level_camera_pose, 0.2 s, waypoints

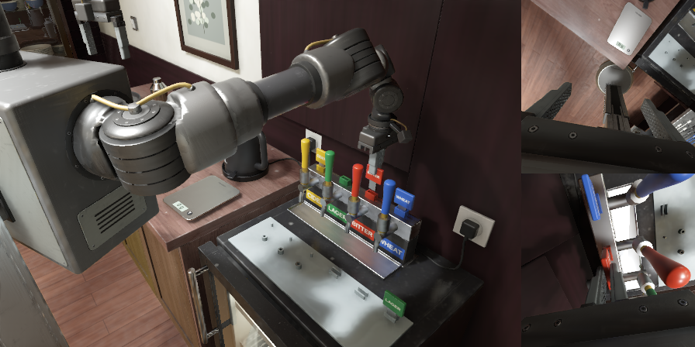R 287 528 854, 0 100 0, -80 0 -60, 8. L -386 207 931, 0 100 0, 87 0 -50, 110. Base. Camera 766, -2 53 85, 100 4 0
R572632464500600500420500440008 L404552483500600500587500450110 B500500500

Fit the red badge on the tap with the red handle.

R572634464500600500420500440006
